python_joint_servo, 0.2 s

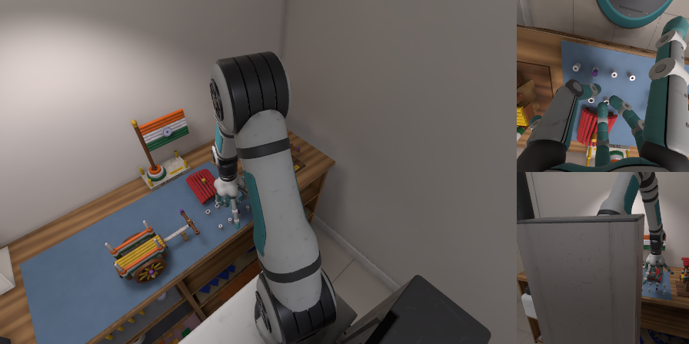R joints 19 30 120 0 30 -66, 485 -142 116, 0 0 -100, 68 73 0, 21, tips 0 -19 147, 109 -35 133, 11 15 147, -11 15 146, -110 -36 132. Torso joints 742. Base. Camera 2 135 887, 51 -43 -74, -65 -76 0
arm.servo_j([0.326, 0.516, 2.095, 0.009, 0.528, -1.150])
arm.gripper.move(0.021)
arm.move_thumb(0.000, -0.019, 0.147)
arm.move_index(0.109, -0.035, 0.133)
arm.move_middle(0.011, 0.015, 0.147)
arm.move_ring(-0.011, 0.015, 0.146)
arm.move_little(-0.110, -0.036, 0.132)
torso.move(0.742)
base.move(0.000, 0.000, 0.000)

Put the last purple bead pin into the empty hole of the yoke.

arm.servo_j([0.367, 0.555, 2.098, -0.003, 0.487, -1.161])
arm.move_thumb(0.000, -0.018, 0.147)
arm.move_index(0.112, -0.036, 0.130)
arm.move_little(-0.113, -0.037, 0.129)
